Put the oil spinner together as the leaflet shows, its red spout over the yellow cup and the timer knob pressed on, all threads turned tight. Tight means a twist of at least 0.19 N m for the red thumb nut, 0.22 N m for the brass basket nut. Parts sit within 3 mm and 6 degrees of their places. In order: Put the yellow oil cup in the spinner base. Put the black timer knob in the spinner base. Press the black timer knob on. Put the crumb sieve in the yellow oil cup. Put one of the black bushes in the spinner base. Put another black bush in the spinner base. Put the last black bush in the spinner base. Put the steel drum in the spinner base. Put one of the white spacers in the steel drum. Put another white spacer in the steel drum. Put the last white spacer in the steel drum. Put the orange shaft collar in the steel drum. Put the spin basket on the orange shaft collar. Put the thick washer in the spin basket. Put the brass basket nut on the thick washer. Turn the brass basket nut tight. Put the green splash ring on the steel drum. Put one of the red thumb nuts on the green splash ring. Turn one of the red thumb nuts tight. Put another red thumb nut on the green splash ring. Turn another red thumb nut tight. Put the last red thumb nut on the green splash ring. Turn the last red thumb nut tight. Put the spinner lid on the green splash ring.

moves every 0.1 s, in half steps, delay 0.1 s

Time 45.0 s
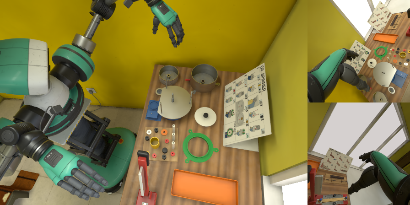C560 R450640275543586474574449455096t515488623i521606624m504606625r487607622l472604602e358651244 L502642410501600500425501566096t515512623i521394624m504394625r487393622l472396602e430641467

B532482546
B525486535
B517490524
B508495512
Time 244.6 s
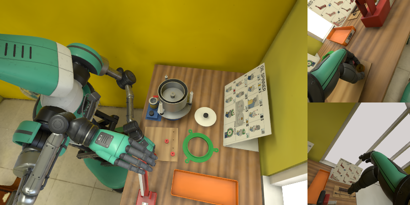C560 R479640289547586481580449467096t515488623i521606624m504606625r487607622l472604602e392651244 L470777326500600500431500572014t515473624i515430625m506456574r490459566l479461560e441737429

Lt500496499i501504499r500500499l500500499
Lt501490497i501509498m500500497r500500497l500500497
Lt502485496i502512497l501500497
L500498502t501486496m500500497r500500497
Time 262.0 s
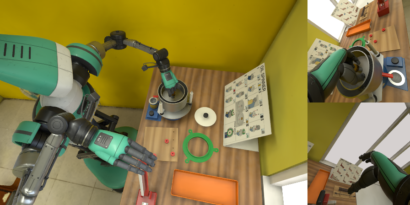C560 R478640288547586481579449467096t515488623i521606624m504606625r487607622l472604602e392651244 L503734401500600499460501592019t515477624i515430625m506457574r490460566l479461559e433703479

L545502501i499499500
L532500510
hold
Li500499500
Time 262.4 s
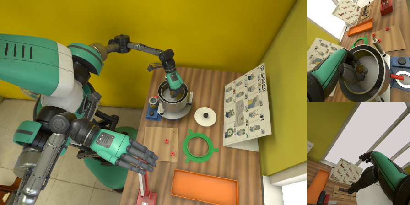C560 R479640288547586481580449467096t515488623i521606624m504606625r487607622l472604602e392651244 L510735401499600499460501592019t515477624i515430625m506457574r490460566l479461559e438707474

hold
hold
L504498501
L504498501500496498500
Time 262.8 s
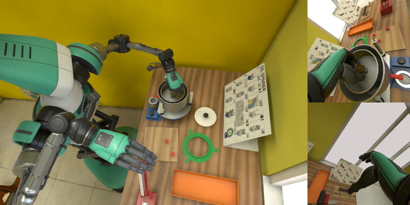C560 R479640289547586481580449467096t515488623i521606624m504606625r487607622l472604602e392651244 L510735401500600499460501592019t515477624i515429625m506457574r490460566l479461559e438707474

L502498500500474498500
L500498500500450498500
L498498501500438500500
L498498501500436500500
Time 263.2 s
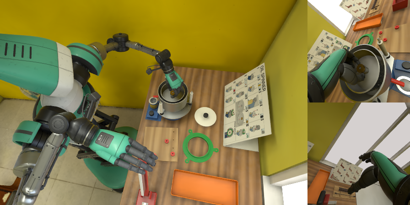C560 R479640289547586481580449467096t515488623i521606624m504606625r487607622l472604602e392651244 L510734401501600499440501580019t515477624i515429625m506457574r490460566l479461559e436706476

L498500500500436500500
L500500500500438500500
L500500498500460500500
L500500500500484500500
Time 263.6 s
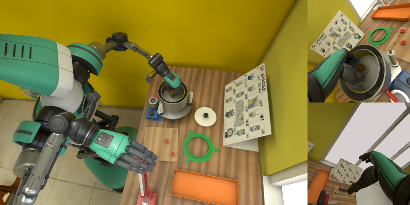C560 R479640289547586481580449467096t515488623i521606624m504606625r487607622l472604602e392651244 L510735401500600499412501548020t515477624i515429625m506457574r490460566l479461559e435705477

L500500500
hold
L500500500500500500500
Lt500496500i500504500
hold
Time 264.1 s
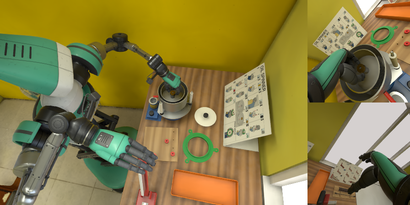C560 R479640289547586481580449467096t515488623i521606624m504606625r487607622l472604602e392651244 L510735401500600499411501545019t515477624i515429625m506457574r490460566l479461559e435706477

Li500504500
Lt500497500i500504500
Lt500497500i500499500
Lt500501500i500501500
Lt501487497i502516496m500500499r500500499l500500499
Lt503472490i505531488m500500497r500500497l500500497
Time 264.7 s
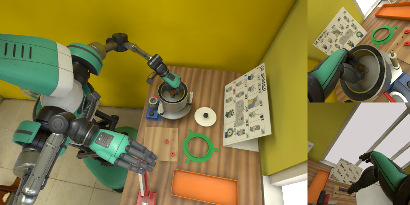C560 R479640289547586481580449467096t515488623i521606624m504606625r487607622l472604602e392651244 L510735401500600499411501545014t515473624i515432626m506457574r490460566l479461559e435706477

Lt504462482i507539480m500500497
L498498500m500500497r500500497l501500497
Lt504462482i507538480m500500497r500500497
Li507539480m500500497l501499498
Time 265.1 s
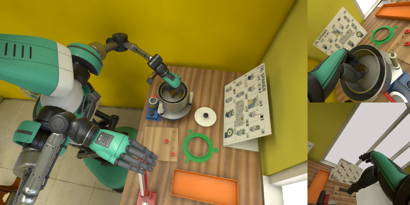C560 R479640289547586481580449467096t515488623i521606624m504606625r487607622l472604602e392651244 L510735401500600499411501545010t516470624i516434625m507457570r490460562l479461556e435706477

Lm500500497r500499497l500499498
hold
Lm500500497r500499497l500500498
L498498500500502500500
L498498500500512500500m500500497r500499498l500499498
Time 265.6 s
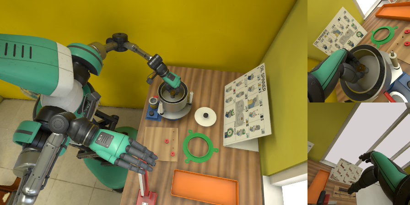C560 R479640289547586481580449467096t515488623i521606624m504606625r487607622l472604602e392651244 L510735401500600499411501545010t516470624i515434625m507456566r490459559l479460553e435706477

L498500500500524500500
L500500500500530500500
L499498498500530500500m500498499r500499499l500499499
L499498498500530500500
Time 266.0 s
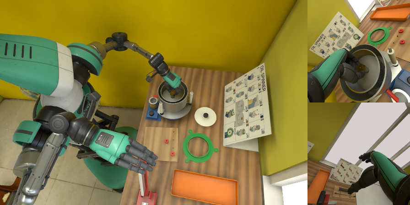C560 R479640289547586481580449467096t515488623i521606624m504606625r487607622l472604602e392651244 L510735401501600499417501556010t518470624i515434625m507456563r490458557l478459551e435705477

L497498497500532500500
L497498497500532500500t499463482r499499500
L497498497500530500500
L497498497500524500500
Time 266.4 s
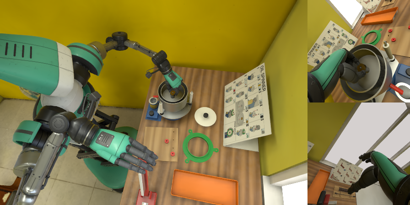C560 R479640289547586481580449467096t515488623i521606624m504606625r487607622l472604602e392651244 L511735402501600500431501572011t521470624i515434625m507455563r490457556l478458551e435704477

L495498497500516500500t496463482
L495498497500512502500
L495498497500512502500
L498498500500498500500
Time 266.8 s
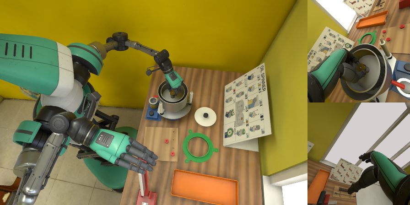C560 R479640289547586481580449467096t515488623i521606624m504606625r487607622l472604602e392651244 L511734402501600499439501580011t521470624i515434625m507455563r489457556l478458551e436705477

hold
Lt495463482i508540479
hold
hold
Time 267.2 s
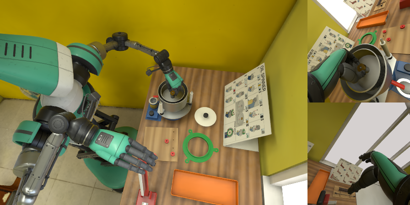C560 R479640289547586481580449467096t515488623i521606624m504606625r487607622l472604602e392651244 L511735402501600499438501579011t520470624i515434625m507455563r489457556l478458551e436705477

Lt498470488i506534485
L498496500t497488496i502514496
Lt500501500i500499500
Lt500501500i500499500
L498494500t500501500i500499500
L498490500t499502500i500499500
